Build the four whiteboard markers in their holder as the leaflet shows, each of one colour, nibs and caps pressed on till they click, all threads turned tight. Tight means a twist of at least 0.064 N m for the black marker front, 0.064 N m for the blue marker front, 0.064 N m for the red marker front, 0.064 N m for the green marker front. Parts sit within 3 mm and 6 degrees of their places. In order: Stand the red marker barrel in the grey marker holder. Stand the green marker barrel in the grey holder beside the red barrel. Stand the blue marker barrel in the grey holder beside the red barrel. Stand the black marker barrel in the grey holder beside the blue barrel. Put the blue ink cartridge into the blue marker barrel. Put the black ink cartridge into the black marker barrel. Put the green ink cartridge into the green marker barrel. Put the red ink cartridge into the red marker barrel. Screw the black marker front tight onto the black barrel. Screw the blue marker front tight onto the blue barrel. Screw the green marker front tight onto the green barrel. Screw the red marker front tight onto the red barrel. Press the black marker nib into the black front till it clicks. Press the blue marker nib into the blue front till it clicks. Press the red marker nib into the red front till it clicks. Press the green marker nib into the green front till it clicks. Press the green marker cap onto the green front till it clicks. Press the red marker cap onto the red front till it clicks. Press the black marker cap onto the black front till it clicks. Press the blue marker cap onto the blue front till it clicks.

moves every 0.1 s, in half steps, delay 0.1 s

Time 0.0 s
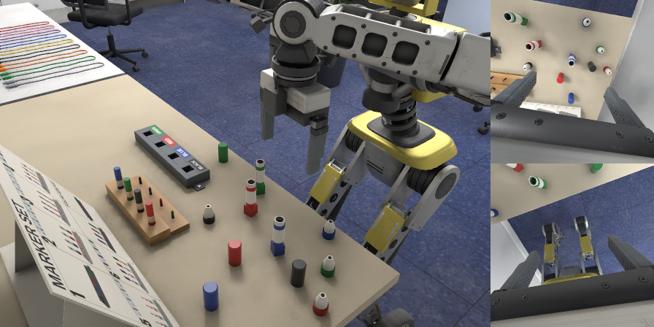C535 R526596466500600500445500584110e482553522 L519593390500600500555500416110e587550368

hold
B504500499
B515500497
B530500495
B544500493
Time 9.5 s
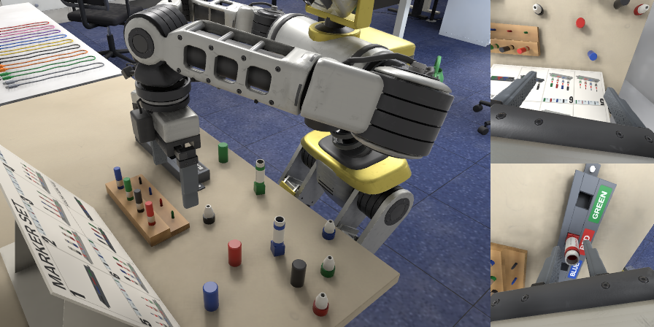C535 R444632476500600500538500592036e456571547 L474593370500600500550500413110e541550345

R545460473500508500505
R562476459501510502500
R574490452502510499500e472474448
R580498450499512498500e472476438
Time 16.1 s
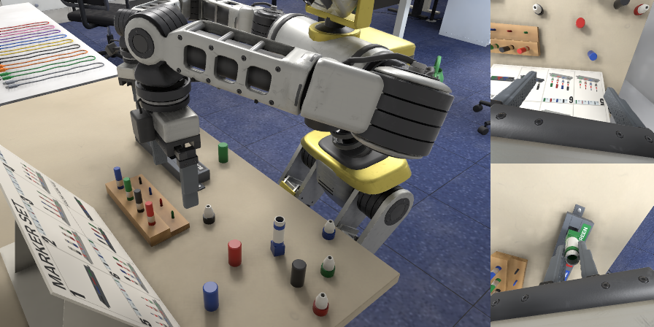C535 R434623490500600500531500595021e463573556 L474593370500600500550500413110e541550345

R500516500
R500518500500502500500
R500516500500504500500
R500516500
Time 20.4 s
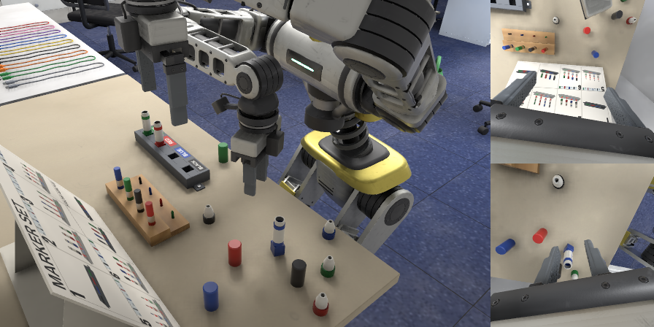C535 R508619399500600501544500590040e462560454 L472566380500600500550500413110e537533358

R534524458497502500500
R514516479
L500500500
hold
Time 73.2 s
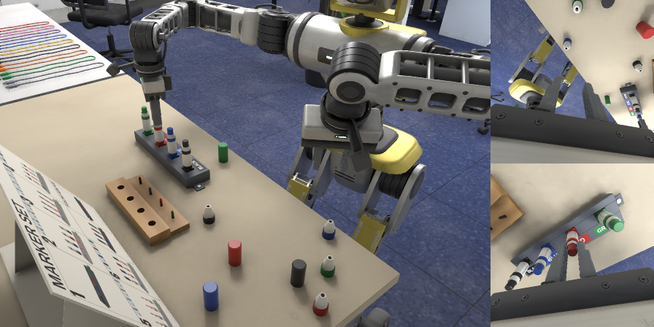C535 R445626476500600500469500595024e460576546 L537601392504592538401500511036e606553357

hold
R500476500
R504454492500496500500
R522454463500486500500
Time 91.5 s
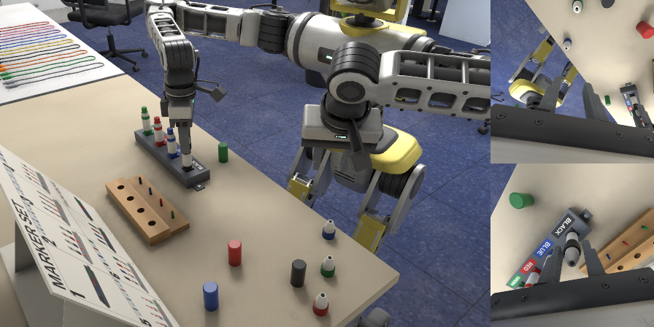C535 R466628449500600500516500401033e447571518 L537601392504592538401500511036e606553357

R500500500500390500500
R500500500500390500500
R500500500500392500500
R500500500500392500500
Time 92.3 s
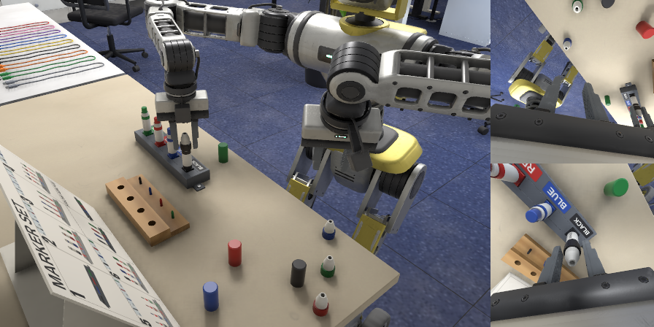C535 R466628448500600500596500526033e447571518 L537601392504592538401500511036e606553357

R500500500502390499500e500496500
R500500500500390500500
R500498500500390500500
R500500500500390500500
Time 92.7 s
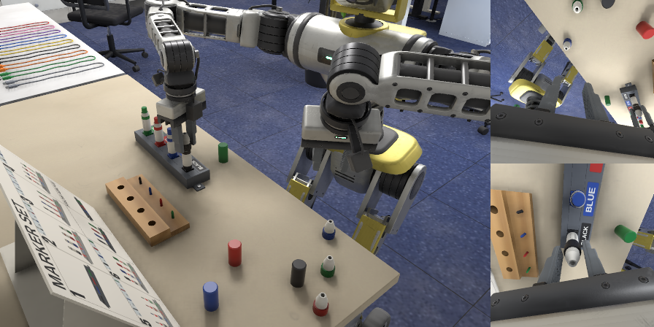C535 R466628448500600500545500589033e447571518 L537601392504592538401500511036e606554357

R500500500500390500500e500500503
R500500500502392499500
R500500500502392499500
R500500500500390500500
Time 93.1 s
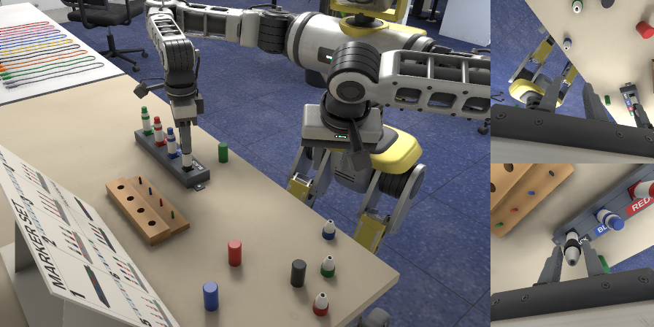C535 R466627448500600500464500593033e447572518 L537601392504592538401500511036e606553357

R500500500500390500500e500498503
R500500500500390500500
R500498500500390500500
R498500501502398499500
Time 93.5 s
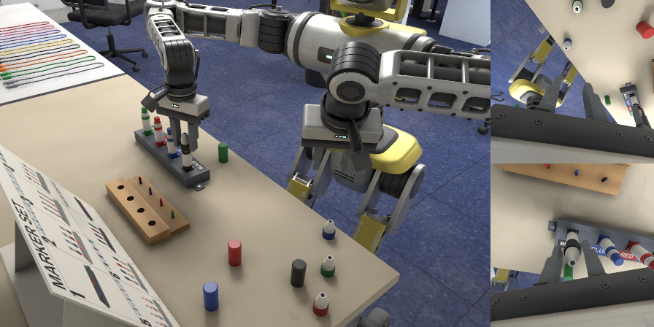C535 R466627448500600500407500536033e447572518 L537601392504592538401500511036e606553357

R498500501500438500500
R500500500500478500500
hold
R502500499500502500486
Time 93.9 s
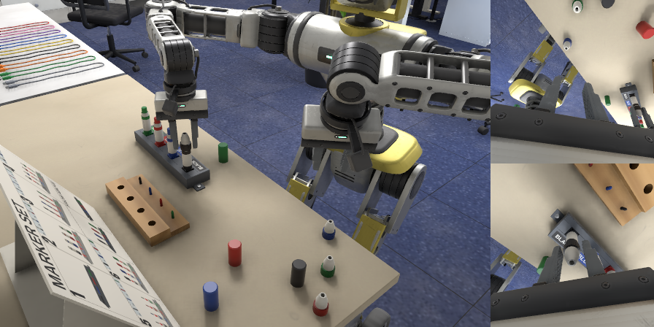C535 R466627449500600500401500487033e447573518 L537601392504592538401500511036e606553357

hold
R500500500500500500500
hold
hold
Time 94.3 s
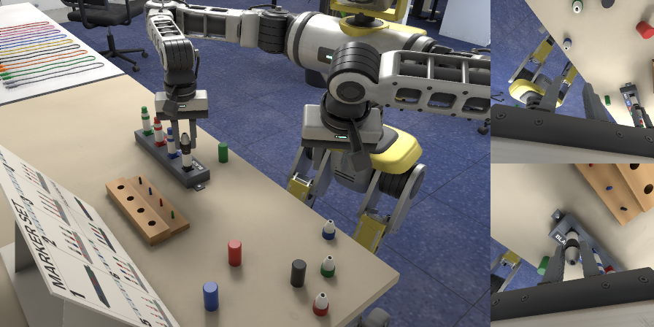C535 R466627449500600500401500488025e447573518 L537601392504592538401500511036e606553357

R500500500500500500494
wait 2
R500500500500546500500e500494503
R500500500500594500500
R500502500500608500500
R500502500500608500500e501494502
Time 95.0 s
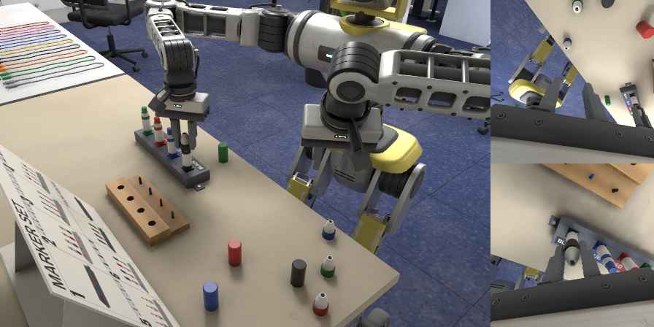C535 R466627449500600500405500532025e447572518 L537601392504592538401500511036e606553357

R500500500500610500500
R500500500500610500500
R500502500500610500500
R500502500500610500500
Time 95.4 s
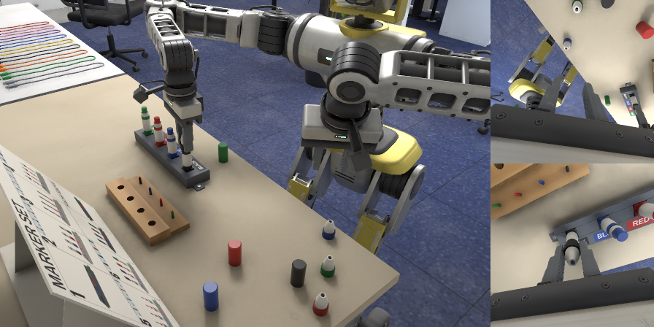C535 R466627449500600500460500592025e447572518 L537601392504593538401500511036e606554357

R500502500500610500500
R500502500500610500500e500496500
R500502500500608500500
R500502500501608502500
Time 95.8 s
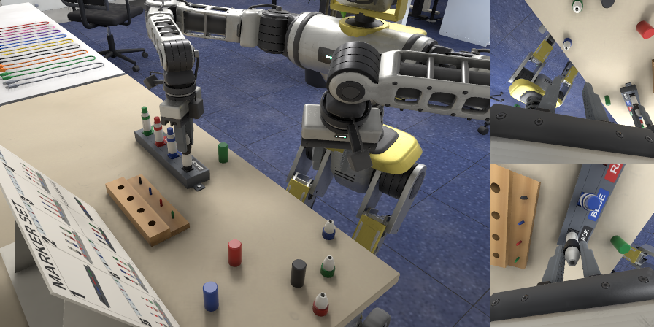C535 R466627448500600500542500591025e447572518 L537601392504592538401500511036e606553357

R500502500501610502500
R500502500500610500500e501494502
R498502501498610501500
R500502500500610500500
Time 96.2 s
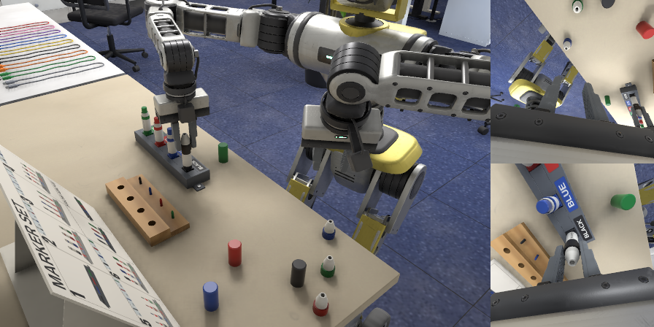C535 R466628448500600500595500530025e447571518 L537601392504592538401500511036e606553357

R500502500501610502500
R500502500501608502500
R500502500500608500500e500496500
R500502500500610500500
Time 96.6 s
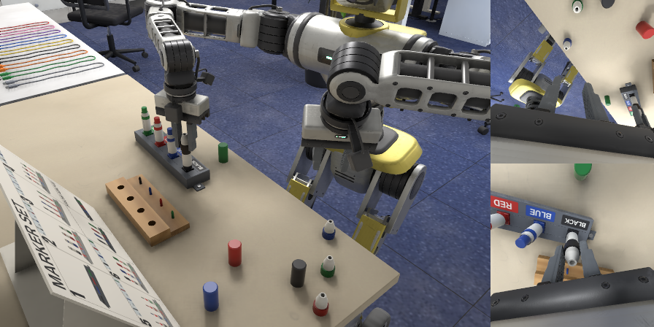C535 R466628448500600500586500450025e447572518 L537601392504592538401500511036e606553357

R500502500500610500500
R500502500500610500500
R500502500500610500500e502492499
R500502500500610500500
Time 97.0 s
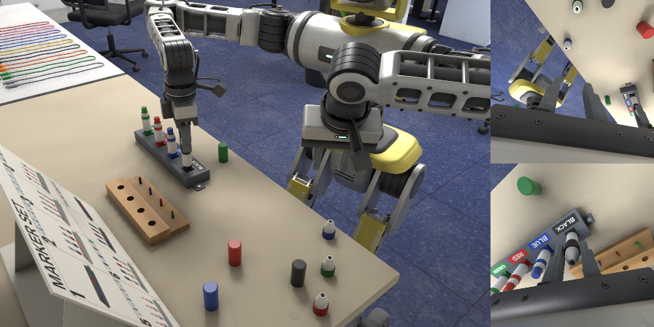C535 R466628448500600500520500402025e447571518 L537601392504592538401500511036e606553357

R500502500500608500500
R500502500500608500500
R500502500500610500500
R500502500500602500510
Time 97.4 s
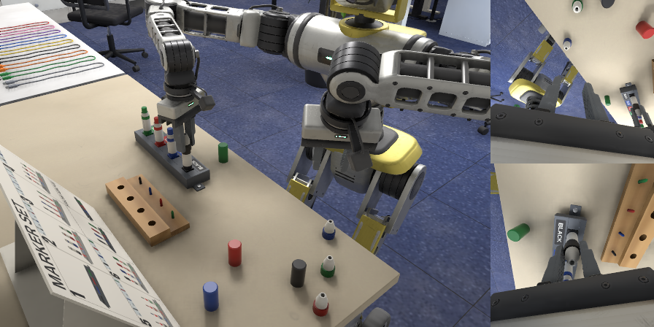C535 R466628449500600500441500419025e447571518 L537601392504593538401500511036e606554357

R500502500500564500508
hold
hold
R500500500500492500500
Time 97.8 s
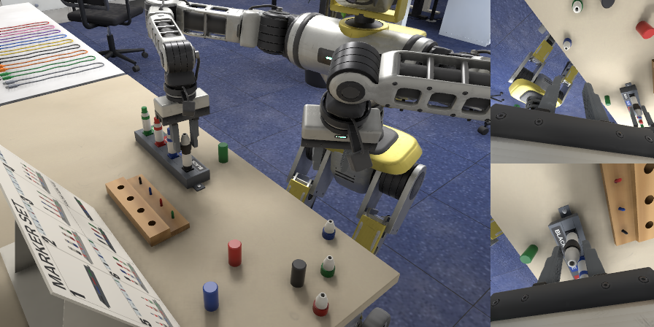C535 R466628449500600500415500448033e447571518 L537601392504592538401500511036e606554357

R500500500500454500500e500492503
R500500500500414500500
R500500500500398500500
R500500500502396499500
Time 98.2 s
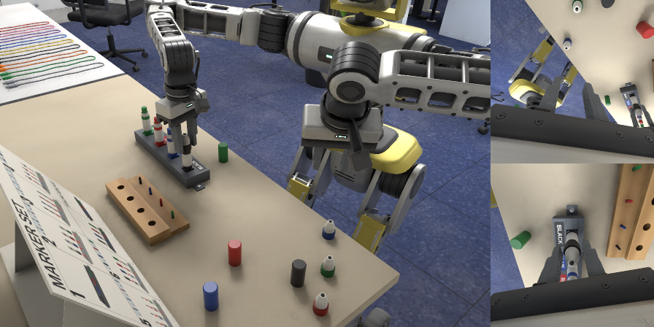C535 R466628449500600500445500416033e447570518 L537601392504592538401500511036e606553357

R500500500500394500500
R500500500500394500500e500498503
R500500500500394500500
R500500500500394500500
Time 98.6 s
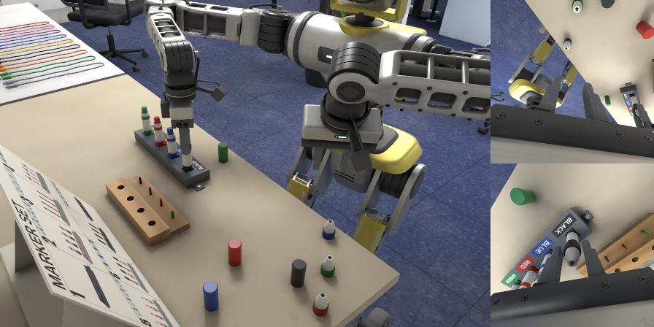C535 R466628449500600500522500402033e447571518 L537601392504592538401500511036e606553357

R500500500500394500500
R500500500500394500500
R500500500500394500500e502494499
R500500500500394500500 Le501498502
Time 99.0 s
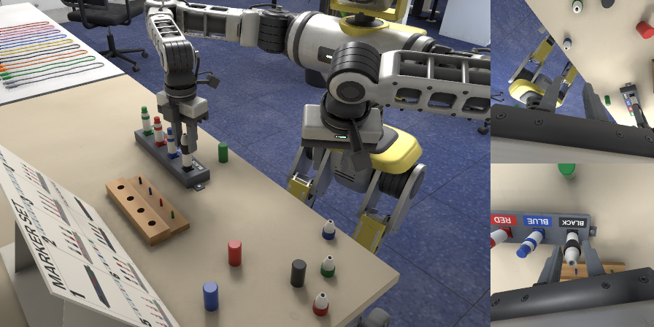C535 R466628449500600500586500449033e447572518 L537601392504592538401500511036e606553357

R500498500500394500500
R500500500500394500500
R500502500502394499500
R500500500502394499500
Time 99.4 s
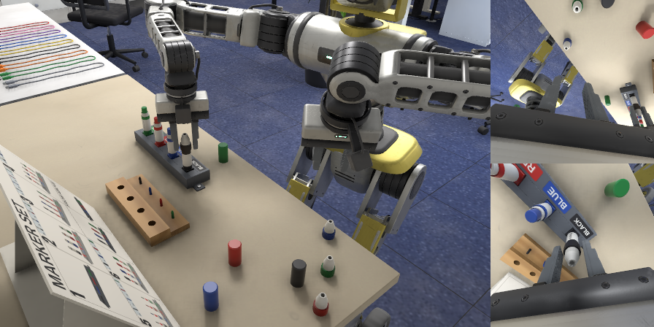C535 R466628449500600500596500527033e447571518 L537601392504593538401500511036e606553357

R500500500499394498500
R500500500499394498500
R500500500500394500500
R500500500500394500500e500496503
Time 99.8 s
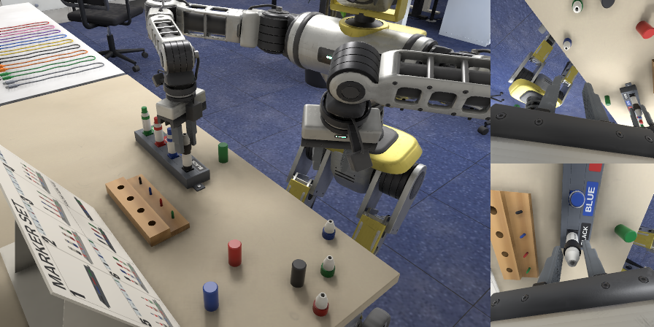C535 R466628449500600500547500588033e447572518 L537601392504592538401500511036e606553357

R500500500500394500500
R500500500500396500500
R500500500500396500500
R500500500500394500500
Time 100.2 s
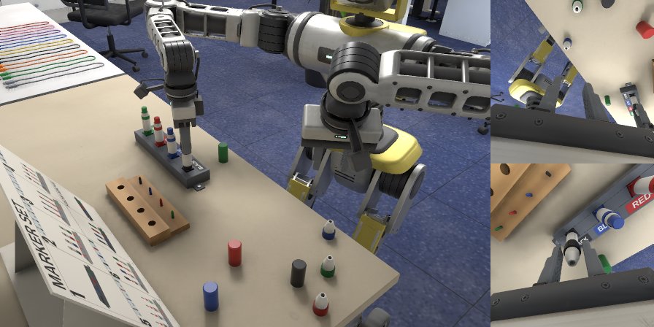C535 R466628449500600500469500595033e447572518 L537601392504592538401500511036e606553357

R500500500500394500500e500496503
R500500500500394500500
R500500500500394500500
R500502500500402500500
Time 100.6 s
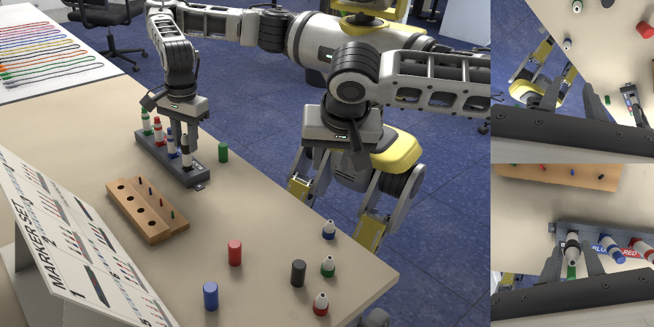C535 R466628449500600500410500543033e447572518 L537601392504592538401500511036e606552357

R499500498500438500500
hold
hold
R501500502500500500487
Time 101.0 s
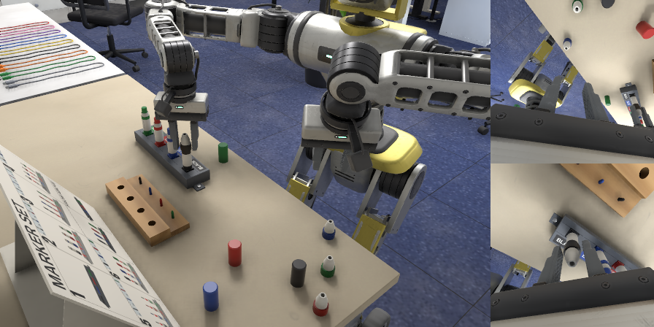C535 R466628448500600500400500506033e447573518 L537601392504592538401500511036e606552357

hold
hold
hold
R500500500500502500494
hold
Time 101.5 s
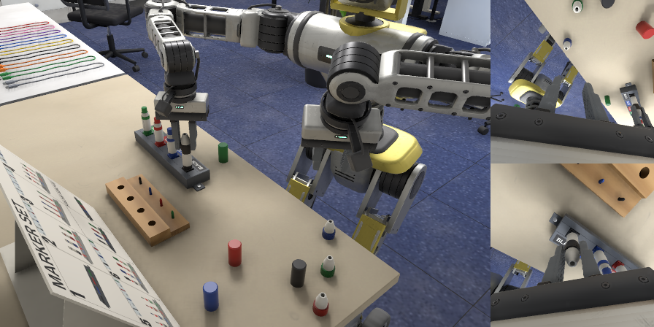C535 R466628448500600500400500506025e447573518 L537601392504592538401500511036e606552357

hold
R500500500502540499500
R500500500502580499500e500494497
R500500500501594502500
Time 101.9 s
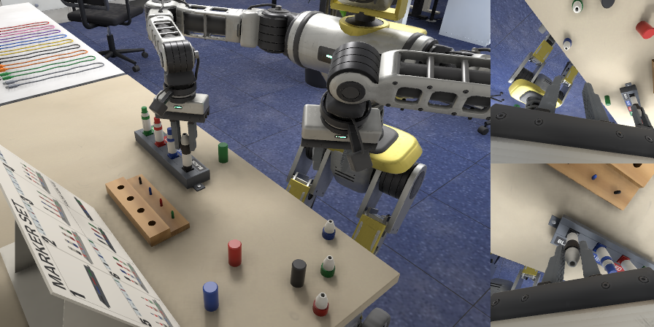C535 R466628448500600500404500528024e447573518 L537601392504592538401500511036e606552357

R500500500501596502500
R500500500500596500500
R498500501500594500500
R500500500500594500500e500496503
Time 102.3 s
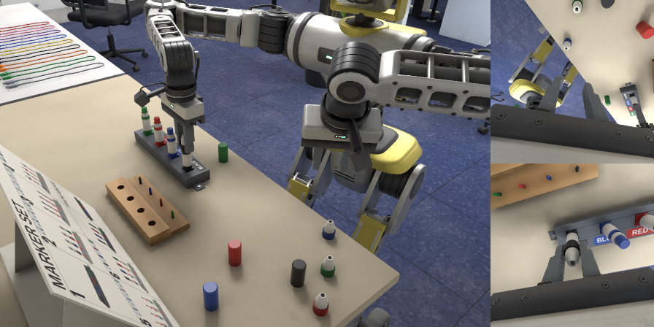C535 R466628448500600500447500585024e447572518 L537601392504592538401500511036e606553357

R500502500500596500500
R500502500500596500500
R500500500500596500500
R500500500500596500500e502492499
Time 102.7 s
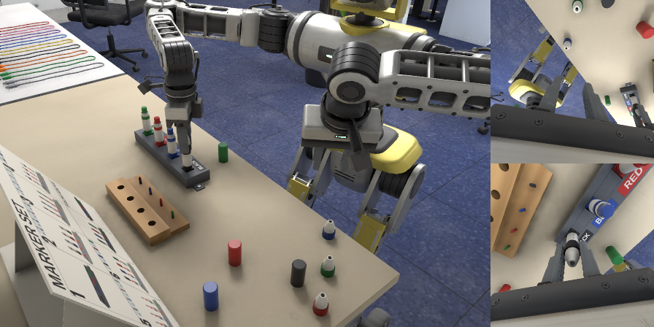C535 R466628448500600500517500599024e447572518 L537601392504592538401500511036e606552357

R500502500500596500500
R500502500500596500500
R500502500500588500500
R500502500500556500500
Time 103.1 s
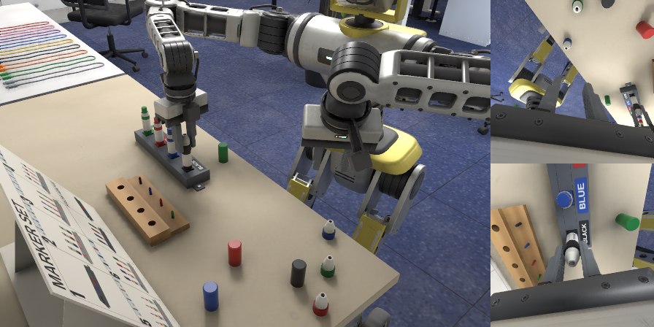C535 R466628449500600500572500569024e447571518 L537601392504592538401500511036e606553357

hold
R500500500500504500504
hold
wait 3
R500500500500544500500
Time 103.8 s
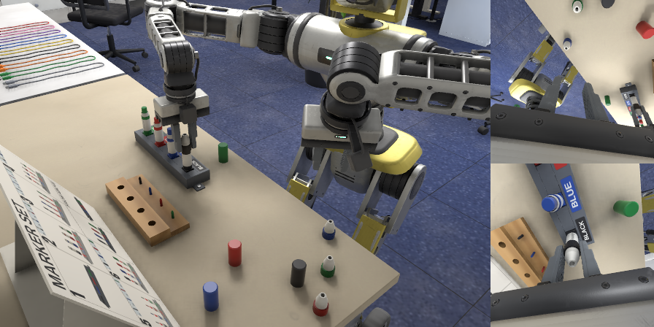C535 R466628449500600500587500550025e447572518 L537601392504592538401500511036e606553357

R500500500500580500500
R500500500500560500500
hold
hold
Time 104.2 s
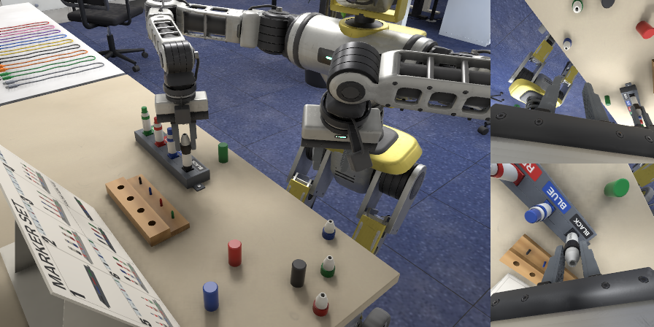C535 R466628449500600500599500514025e447572518 L537601392504592538401500511036e606553357

hold
R500500500500502500514
hold
hold
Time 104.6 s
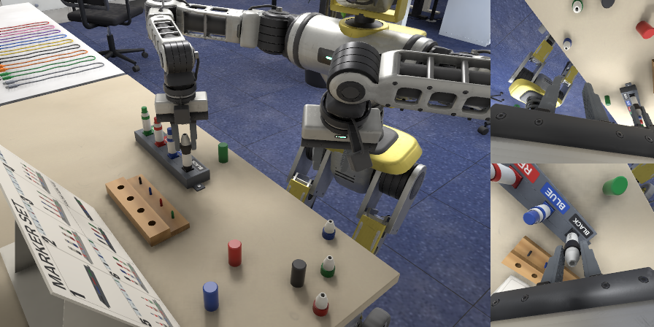C535 R466628449500600500599500513038e447572518 L537601392504592538401500511036e606553357

hold
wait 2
R500476500 L486500485
R502450499500498500500e502476496 L471500467
R514436489500490500500 L458500449
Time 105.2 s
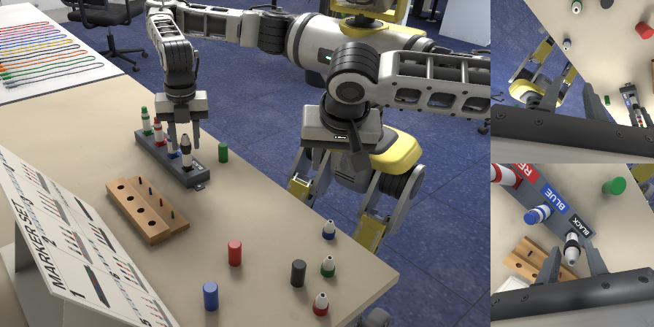C535 R466626449500600500599500512039e447571518 L536601391504592538401500511036e605553357

R534434478500482500504 L447500440
R558452464501474502500 L442502436
R577476452501468502500 L443502438
R586490445500466500500 L454502447
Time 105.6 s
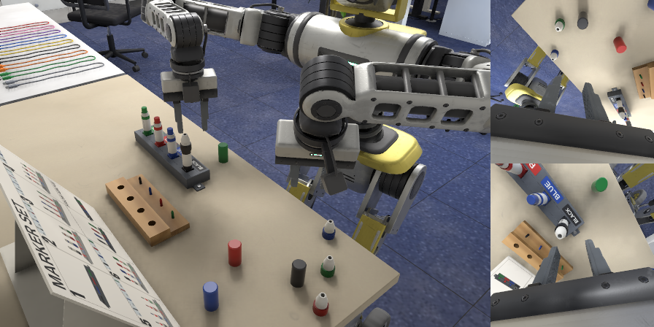C535 R472614445500600500598500522043e446565510 L527601381504592538401500511036e595554357

R589496445500466497500e508480400 L466500460
R588498447500464497500e516478401 L483500478
R586500445499464498500
R588502447500466500500
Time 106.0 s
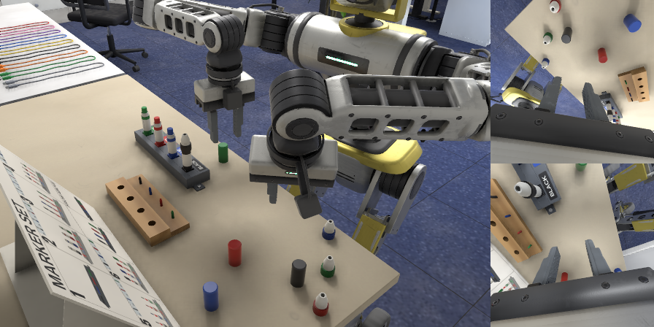C535 R491612433500600501588500547043e448560488 L518601370504592538401500511036e587555358

R588504447500466500500
R586506445499464498500
R586510445499464498500
R586514445499466498500
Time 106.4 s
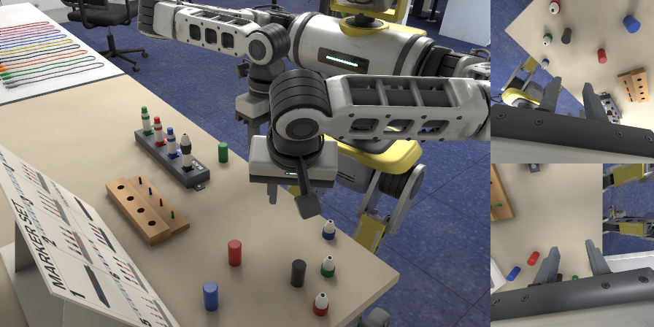C535 R512613420500600501570500571043e457558465 L518601370504592538401500511036e587555358

R586518448499466498500
R583528450499464498500
R577540452497464500500e567516437
R564560458498466501500
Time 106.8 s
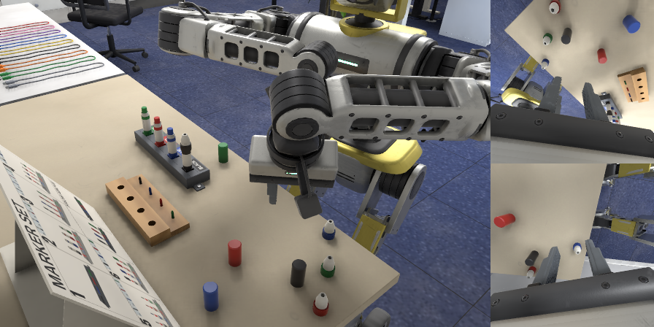C535 R532617408500600501548499588043e471561447 L518601370504592538401500511036e587555358

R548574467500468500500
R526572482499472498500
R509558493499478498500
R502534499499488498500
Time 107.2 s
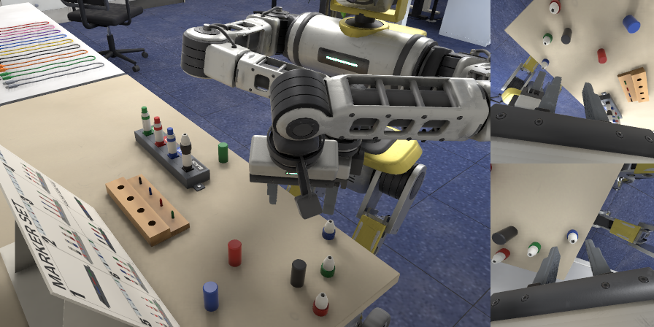C535 R543631401500600501526499597043e481568438 L518601370504592538401500511036e587555358

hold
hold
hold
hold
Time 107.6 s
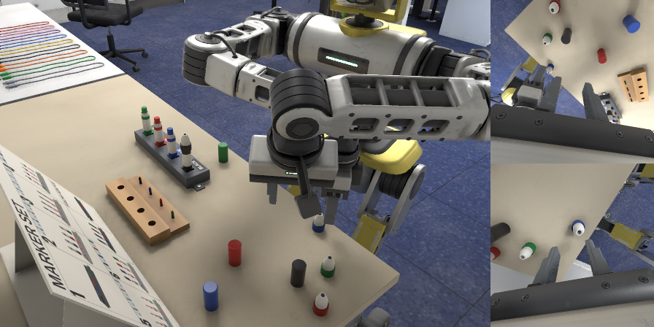C535 R543636401500600500520500598043e482571438 L518601370504592538401500511036e587555358

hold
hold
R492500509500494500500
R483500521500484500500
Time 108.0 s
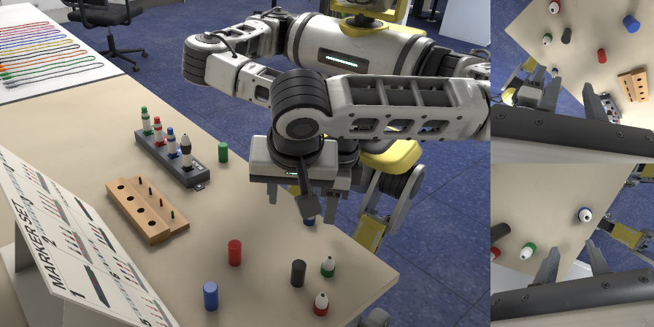C535 R543636401500600500520500598043e481571438 L518601370504592538401500511036e587555358

R476500531500476500500
R473500537500472500500
R475500533500474500500
R481500525500480500500
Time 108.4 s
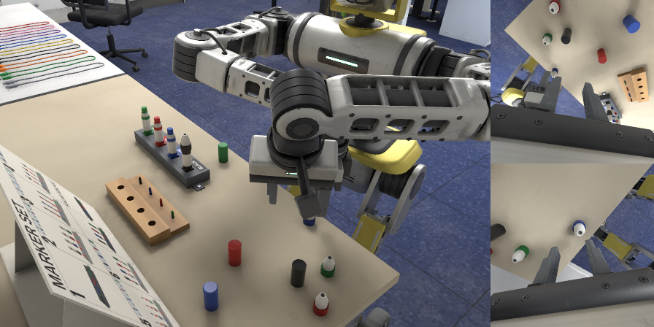C535 R538635407500600500504500600043e475570442 L518601370504592538401500511036e587555358

R491500515501490502500
hold
R500500500
R500500500500500500500
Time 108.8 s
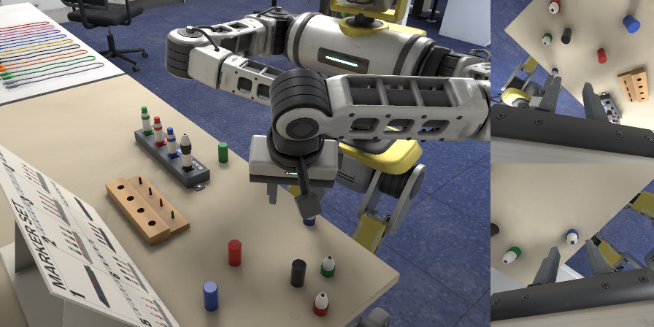C535 R536635410500600500495500600043e473570444 L518601370504592538401500511036e587555358

R500502500
R500516500
R499530498
R500536500
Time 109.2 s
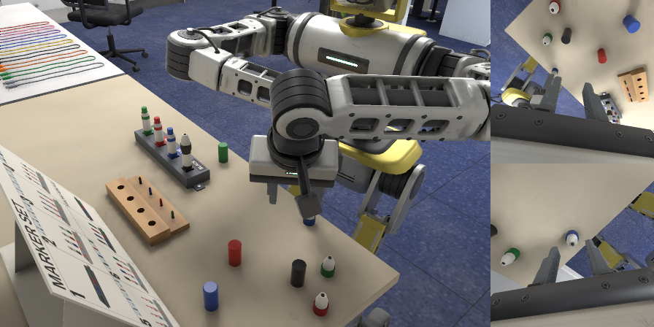C535 R536638410500600500495500600043e473571444 L518601370504592538401500511036e587555358

R500536500
R500536500
R500536500
R500530500
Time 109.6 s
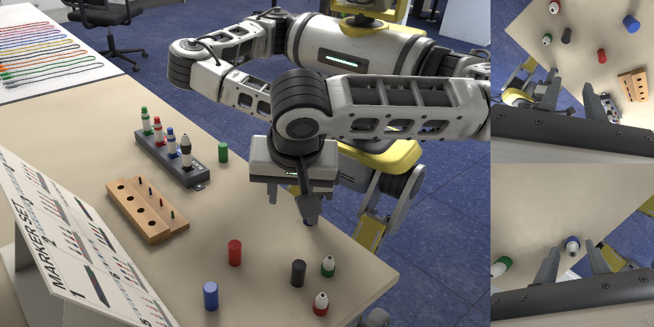C535 R536646410500600500495500600043e473575443 L518601370504592538401500511036e587555358

R500522500
R498512501
R500504500
hold
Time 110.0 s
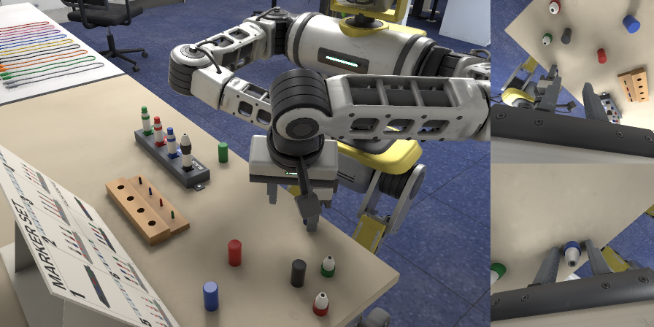C535 R536650410500600500495500600043e473578443 L518601370504592538401500511036e587555358

R500500500500500500474
hold
hold
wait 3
R500474500500496500490
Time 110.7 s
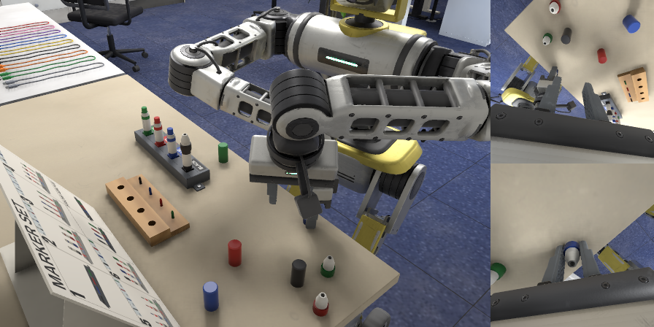C535 R536650410500600500495500600024e473578443 L518601370504592538401500511036e587555358

R498446501500494500500
R492422506500488500500
R483406511500482500500
R468404520500480500500
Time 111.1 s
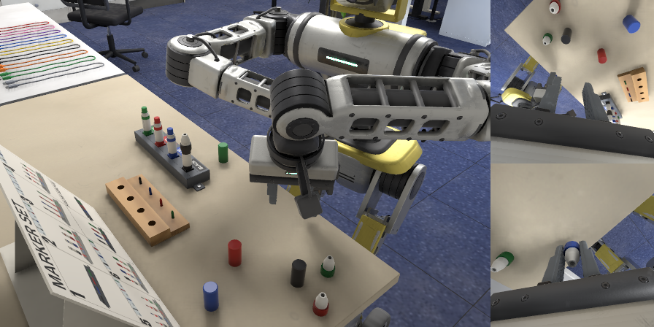C535 R535639411500600500489500599024e472572444 L518601370504592538401500511036e587555358

R452414530500480500500
R438432541502480499500
R424448549503478500500
R415462554501478502500
